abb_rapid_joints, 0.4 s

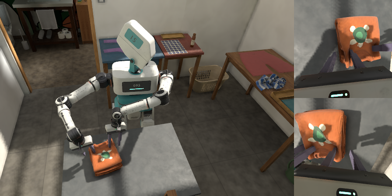R joints 74 58 -68 84 93 -100 -162, 470 -348 887, -14 17 -97, 11 -98 -19, 56. L joints 103 -16 -107 76 93 -66 109, 428 -183 884, 24 -13 -96, 25 -95 19, 56. Torso joints 328. Base. Camera 1222 -144 2069, -71 15 -68, 15 99 6
T_ROB_R: MoveAbsJ [73.5,58.0,-68.3,83.8,93.1,-99.9,-161.5], vmax, fine, tool0;
T_ROB_R: g_MoveTo 55.9;
T_ROB_L: MoveAbsJ [103.3,-15.8,-107.2,76.5,93.4,-66.1,108.7], vmax, fine, tool0;
T_ROB_L: g_MoveTo 56.3;
Set_torso [327.5];
Set_base [0.0,0.0,0.0];

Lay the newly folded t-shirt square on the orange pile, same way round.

T_ROB_R: MoveAbsJ [73.6,58.5,-68.1,82.1,92.4,-100.0,-162.3], vmax, fine, tool0;
Set_base [0.0,0.1,0.0];
